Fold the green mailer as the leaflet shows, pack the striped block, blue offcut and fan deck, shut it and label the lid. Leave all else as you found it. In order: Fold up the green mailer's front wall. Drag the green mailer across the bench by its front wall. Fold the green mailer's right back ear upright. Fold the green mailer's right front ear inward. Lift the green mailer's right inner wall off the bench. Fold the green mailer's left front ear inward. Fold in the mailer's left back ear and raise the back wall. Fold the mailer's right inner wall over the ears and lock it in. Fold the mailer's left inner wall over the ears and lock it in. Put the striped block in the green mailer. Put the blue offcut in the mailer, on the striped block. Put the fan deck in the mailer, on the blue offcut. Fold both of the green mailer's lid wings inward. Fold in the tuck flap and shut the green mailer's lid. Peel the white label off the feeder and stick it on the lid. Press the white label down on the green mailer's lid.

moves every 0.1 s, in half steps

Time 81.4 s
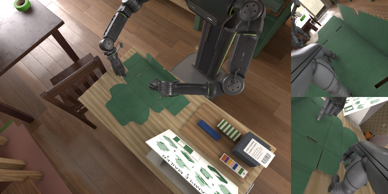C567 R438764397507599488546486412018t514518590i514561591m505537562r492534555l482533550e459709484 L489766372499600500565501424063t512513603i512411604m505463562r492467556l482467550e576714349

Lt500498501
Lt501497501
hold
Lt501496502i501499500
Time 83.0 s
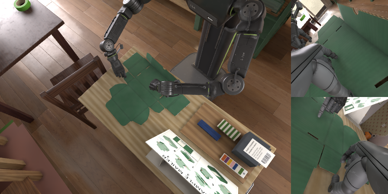C567 R437766397507599486546484412018t514518590i514561591m505537562r492534555l482533550e460710482 L489766371499600500565500424063t513512603i513410603m505463562r492467556l482467550e576714349

R498518499485500494500 L504524501
R501514498486500492500
R504506493486500492500 Lt501491503
R509504490488500493500
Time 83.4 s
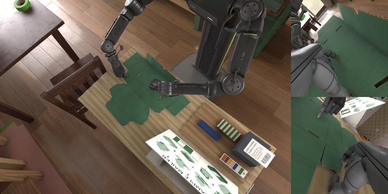C567 R437768397511597478545476414018t514518590i514561591m505537562r492534555l482533550e462713482 L489766371499600500565500424063t513512603i513410603m505463562r492467556l482467550e576714349

R512502487491500495500 Li501501501
R509504488493500496500 Lt501491503
R506504491
R503498495
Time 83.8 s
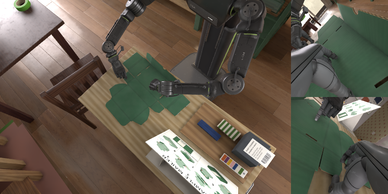C567 R439767395514595473544470416019t514518591i514561591m505537562r492534555l482533550e463714481 L489766371499600500565500424062t512512603i513411604m505463562r492467556l482467550e576714349

R503488495497500497500 L502524501501500498500
R505474491495500497500 Lt501490503
R509460488495500497500 L504524501t501490503i501501500
R516452479495500497500t500502499
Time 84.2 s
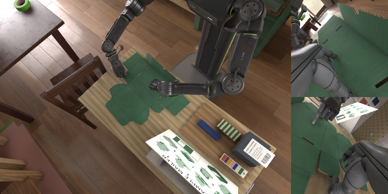C567 R439764394515595471544467416020t514516591i514561591m505537562r492534555l482533550e462714482 L489766371499600500565500424062t513512603i513411604m505463562r492467556l482467550e576714349

R525452469495498497500t500503499e493486504
R534458459t500504499 Lt501489503
R542470451502500501500
R550488443509496505500t500504500 Lt501488503
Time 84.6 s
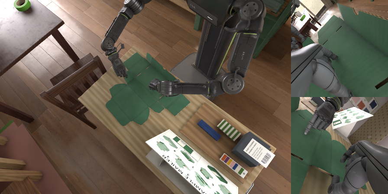C567 R443755389516594469544465417019t514518589i514561591m505537562r492534555l482533550e461711483 L489766372499600500565501424062t512512603i512412604m505463562r492467556l482467550e576714349

R556508436518488509500
R559528435522482512500t500501503 Li502499500
R556544436521480514500t500496505 L502522499t502488503
R548542443517486513500t500497503
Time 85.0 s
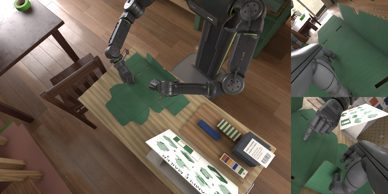C567 R453758379512597481553478418015t514521590i514561591m505537562r492534555l482533550e462710471 L489766371500600500565500424062t513511603i513410604m505463562r492467556l482467550e576714349

R541548455514492510500t500497501 L504520501t501488503
R529544468511496507500
R515534483 L504520501
R498504501503500503500t500499500
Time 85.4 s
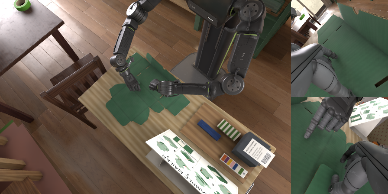C567 R458765373508599489557486419018t514518591i514561591m505537562r492534555l482533550e466711462 L489766371500600499565500424061t513510603i513410603m505463562r492467556l482467550e575714349

R480468521505502505500
R464450542509502506500e464468540 Li501502501
R452462557511500507500e464468542 Li500503501
R452484555512498509500t500500499
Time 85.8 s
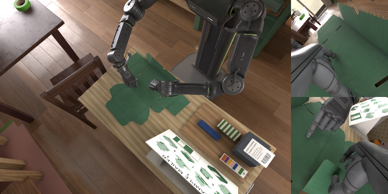C567 R453760379504600493556491418019t514517591i514561591m505537562r492534555l482533550e461707468 L489766371500600499565499424061t513510603i513410603m505463562r492467556l482467550e575714349

R462500540507496514500t500501499
R471508523501492521500
R473514517493490525500
R475514516489490524500 Li500504502
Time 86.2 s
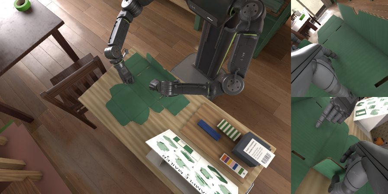C567 R447760384494600494560499420018t514518590i514561591m505537562r492534555l482533550e459705472 L489766371500600499565500424061t513510603i513410603m505463562r492467556l482467550e576714349

R482510512
R493504504496496507500
Lt500490502
hold
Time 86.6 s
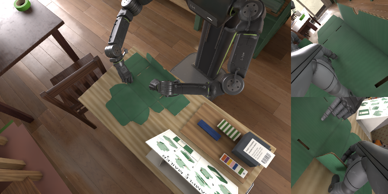C567 R445761386487599490563500422018t514518590i514561591m505537562r492534555l482533550e459706475 L489766371500600500565500424061t513511603i513411604m505463562r492467556l482467550e576714349

Lt500490502
Lt500491502
Lt500492502
R500502500 Lt500493501i501504501
hold
hold
R500502500 Lt500494501
hold
Lt499495501i500503501
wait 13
Li501502500
Li501502500
Li501502500
Li501501500
Li501501500
Li501500500
hold
Li501499499
Li501499499
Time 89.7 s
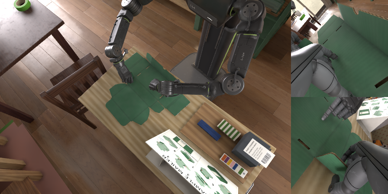C567 R445762386487599490563500422018t514518590i514561591m505537562r492534555l482533550e459706474 L489766371500600499565500424062t513511603i513411604m505463562r492467556l482467550e576714349

Li501499499
Li501498499
Li501498499
Li501498499
Li501498499
Li501497499
Li501497498
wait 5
Li500497498
hold
hold
hold
Rt501505500i501495500 Li501497498
L504522501i501497498
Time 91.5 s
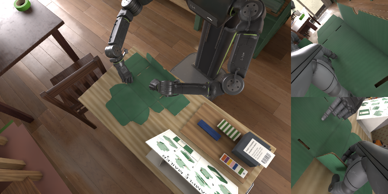C567 R445762386487599490563500422015t514520590i514558592m505537562r492534555l482533550e459706474 L489766371500600499565499424062t513511603i513410603m505463562r492467556l482467550e575714349

Ri500495500 Li501497498
Rt500502500i500495500 L504524501i501497498
Ri501495500
R499500498t500502500i501495500 Li501496498
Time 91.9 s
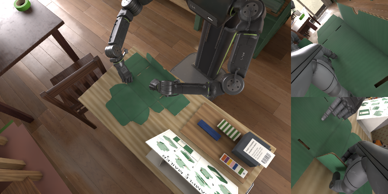C567 R445762386487599490563500422008t514523590i515552592m505537562r492534555l482533550e459706474 L489766371500600499565499424062t512511603i513410603m505463562r492467556l482467550e576714349

Rt500503500i501495500
Rt500504500i500495500 Lt500495501
Ri500495500
R500500500t500503500i500495500
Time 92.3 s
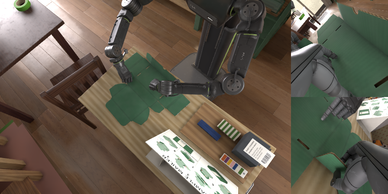C567 R445761386487599490563500422002t515527591i515546592m505536562r492534555l482533550e459706474 L489766371500600499565499424062t512511603i513409603m505463562r492467556l482467550e575714349

R502498501t500503500i501495500
R505494505498500501500t500504500
R513484512495494505500t500504500
R521478520494490509500t501503498i501496497
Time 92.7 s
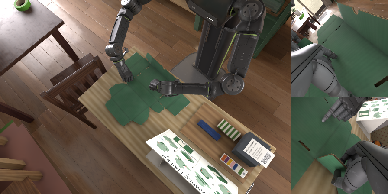C567 R445760386486598489563500422000t514530591i516544593m505537562r492534555l482533550e458706476 L489766371500600499565499424062t512511603i513409603m505463562r492467556l482467550e575714349

R531474525491484510500t502511493i502489491m500500498r499500498l500500499
R535478530491480510500t503518487i504483486m500500497l500500498
R537484531489478510500t503519487i504482485r500500498
R539490533489480510500t503521486i504482485m500500497r500500498l500500498 Lt501496501
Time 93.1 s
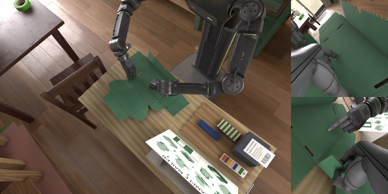C567 R451757392481596481572500430000t515530591i516541591m505537560r492534553l482533548e457706484 L489766372500600499565499424062t511510603i516408603m505463562r492467556l482467550e575714349

R541498534489486510500r500500498l501500498 Lt502496501i498498498
R541506532489492510500t503522484r500500498 Lt503496501i498498499
R544516530490496508500m500500497r500500498l500500498 L502522499i496499499
R540524527492498506500 Li494500499
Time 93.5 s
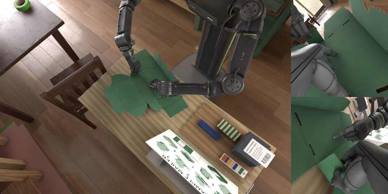C567 R457756397476593473575500434000t516529592i516541592m505538557r492534551l482533546e457706493 L490766372500600499564499423064t511511602i517406602m505463562r492467556l482467550e575714349

R532524521495498503500r500500498l500500498 Lt504495501i494502499
Rm500500498r500500498 Lt504495501i494503500
Lt505494501i495503500
L501518498i494504500
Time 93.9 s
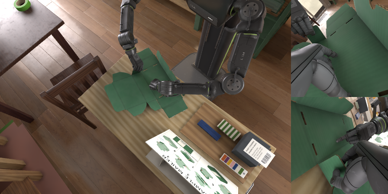C567 R459757399475592471575500434000t516528591i516541592m505539555r492534549l482533544e458707497 L490766372500600499564499423065t510513602i515406602m505463562r492467556l482467550e575714349

Lt506493502i494504500
Rm500499498r500501499l500501499 L501516498i494505500
hold
Lt507493502i495505500
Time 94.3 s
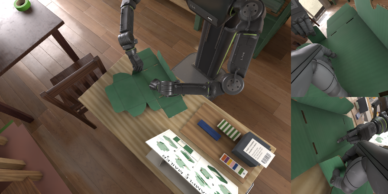C567 R459758399475593472575500434000t517528591i516541592m505538553r492535548l482534543e458707497 L490766372500600500564500423065t511513602i513407602m505463562r492467556l482467550e575714349

L501516498i495505501
R506514502 Li496505501
Rt501523485r500501499l500501500 Lt507493502i496505501
Li497506501
hold
Lt508493502
Li498506501
hold
hold
Li498506501
Lt508493502i498506501
Li499506501
Lt509493502
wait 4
Lt509494501
hold
hold
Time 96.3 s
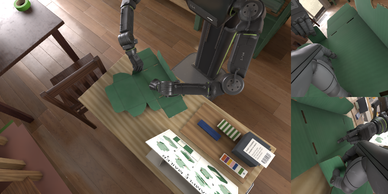C567 R459758399475593471575500434000t517528591i516541592m505538553r492536547l482535543e458707497 L490766372499600500563500423065t512513602i512409603m505463562r492467556l482467550e576714349

Li499506501
Li499506502
hold
hold
Li498507502
hold
hold
Lt509493502
hold
hold
hold
Lt509492502
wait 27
Li498507502
hold
hold
hold
hold
hold
hold
hold
hold
hold
hold
hold
hold
Li498508502
hold
hold
hold
hold
Li498507502
hold
hold
hold
hold
hold
Lt508493502
hold
hold
hold
Lt508492502
hold
hold
hold
hold
Lt507493502
hold
hold
hold
Lt507493501
hold
hold
Lt507494501
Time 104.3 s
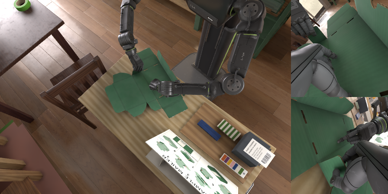C567 R459758399475593471575500434000t517528591i516541592m505538553r492536547l482535543e458707497 L490766372499600500563500423065t512513601i513409603m505463562r492467556l482467550e576714349

Lt506494502
Lt506493502
Lt505493502
Lt505492502
hold
hold
hold
Lt505492502
hold
Li499507502
hold
hold
Lt505491502
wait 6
Lt505490503i498507502
hold
hold
hold
hold
Lt506489503
hold
Lt506490502i498506501
Li498506501
hold
Lt505491502
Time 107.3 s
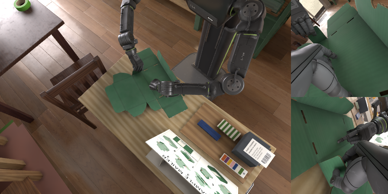C567 R459758399475593471575500434000t517528591i516541592m505538553r492536547l482535543e458707497 L490766371499600500564500423064t512513602i513409603m505463562r492467556l482467550e576714349

L500516500502496501500t505492502
L502508501505498503500
R504514499 L504502499509500506500t505492501
R501514496502496501500 L504500499507500506500t505493501
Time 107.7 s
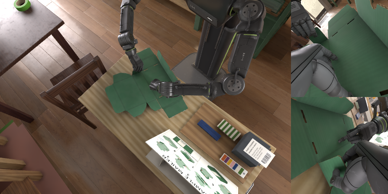C567 R459758398475593472575500434000t517528591i516541592m505538553r492536547l482535543e458707497 L490766371497600502563503422061t513512602i511415605m505463562r492467556l482467550e576714349

R498512493502492501500 Lt505493502
R493512488500488500500e498498475 Li500498499
R486510482500484500500 Lt504494502i501496498
R482508474500482500500 Li501494498
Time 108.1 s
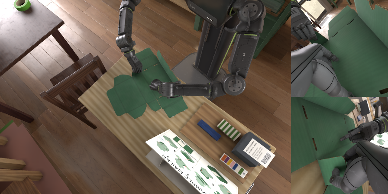C567 R457759396477593471579500439000t518529591i516541592m505538553r492536547l482535543e458707494 L490766371496600502563504422059t514512602i511416605m505463562r492467556l482467550e577714349

R479504470500480500500 Li501493497
R479504470500480500500 L501506502t502495500i501493497
R481504472500480500500 Lt501496500i501496499
R486504476498484499500 Lt502496500
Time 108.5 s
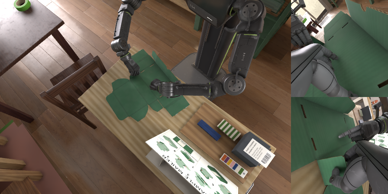C567 R454759392480593469586500448000t518529591i516541592m505538553r492536547l482535543e458707487 L490766371497600502563504423060t516510602i513412604m505463562r492467556l482467550e577714349

R491504481498488499500 Lt501497501
Lt502497501
R500504494 Lt500497501
Lt498496501
hold
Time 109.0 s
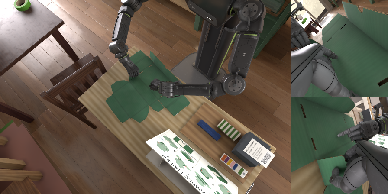C567 R453759390482593467587500451000t518529591i516541592m505538553r492536547l482535543e458707483 L490766371497600502564504423061t518510602i513411604m505463562r492467556l482467550e577714349

Lt497496500
hold
Rt499522485i505482483r499501500 Lt497496500
Lt496496501
hold
Lt496496501
Lt495495501
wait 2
Lt494496500
hold
Lt493496500
hold
Lt493495501
Lt492495501
hold
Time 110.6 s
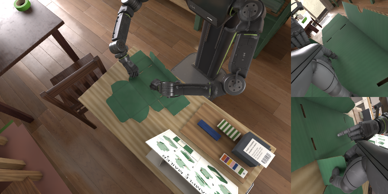C567 R453759390482593467587500451000t518529591i516541592m505538553r491536547l482535543e458707483 L490766372497600502564503423061t516511602i513411604m505463562r492467556l482467550e577714349

hold
Lt491495500
hold
hold
Lt490495500
hold
Lt489495500
hold
Lt489495500
Lt488495500
Rt498522485
Lt488494500
Lt487494500
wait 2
Lt487494499
Lt486494499
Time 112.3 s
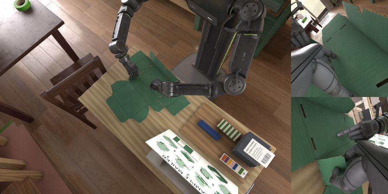C567 R453759390482593467587500451000t518529591i516541592m505538553r491536547l482535543e458707483 L490766372498600502565503424061t515510602i513411604m505463562r492467556l482467550e577714349

hold
hold
hold
Lt487494500
hold
